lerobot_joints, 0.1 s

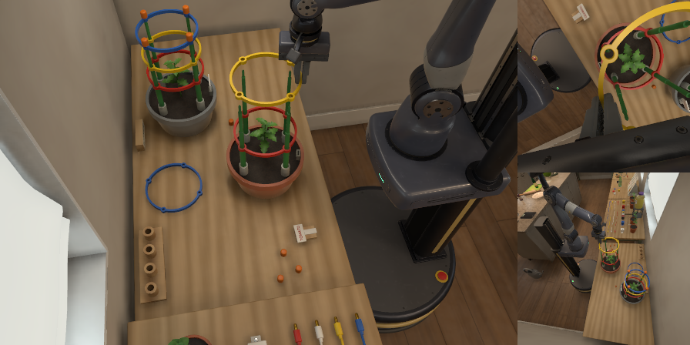R joints 17 6 102 0 72 86, 366 -93 426, 0 0 -100, 98 -22 0, 5. Torso joints 582. Base. Camera 598 684 1213, -9 -55 -83, -98 17 -1
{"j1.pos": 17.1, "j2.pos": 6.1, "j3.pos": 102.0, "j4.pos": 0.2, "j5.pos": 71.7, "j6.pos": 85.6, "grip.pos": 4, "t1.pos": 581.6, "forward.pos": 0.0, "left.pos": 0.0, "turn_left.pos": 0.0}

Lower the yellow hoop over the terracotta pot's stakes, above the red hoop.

{"j1.pos": 17.0, "j2.pos": 6.4, "j3.pos": 102.7, "j4.pos": 0.2, "j5.pos": 70.6, "j6.pos": 85.7, "grip.pos": 0, "t1.pos": 581.7, "forward.pos": 0.0, "left.pos": -0.1, "turn_left.pos": 0.0}
